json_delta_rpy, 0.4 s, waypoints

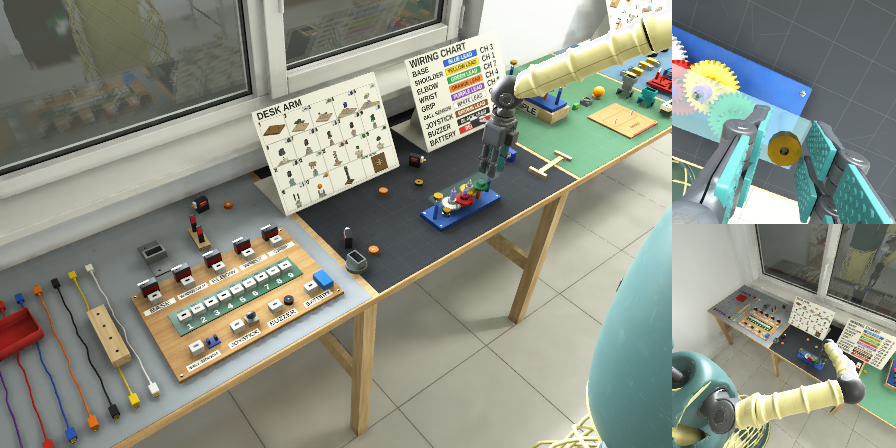R 768 -403 104, 0 0 -100, 11 -99 0, 31. Base. Camera 5 716 1017, 60 -45 -66, -59 -80 0

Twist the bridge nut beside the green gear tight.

{"arm": {"position": {"x": -0.6, "y": -0.7, "z": -0.8}, "rotation": {"roll": 0.0, "pitch": -0.1, "yaw": 9.9}}}
